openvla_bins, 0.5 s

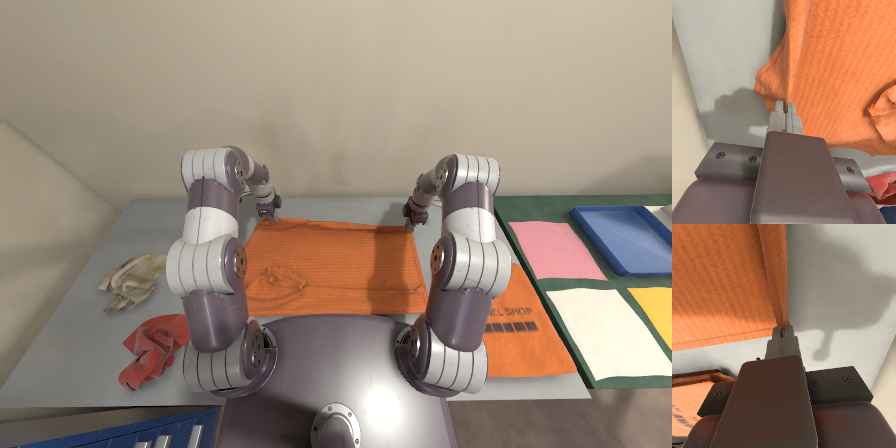R 287 8 873, 0 58 81, -2 -81 58, 4. L -239 -22 857, 1 56 83, 1 83 -56, 5. Base. Head 0 54. Camera 1567, 0 -58 -81

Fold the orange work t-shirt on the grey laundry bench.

128 144 102 128 128 128 0 130 159 83 128 128 128 18 128 128 128 128 128
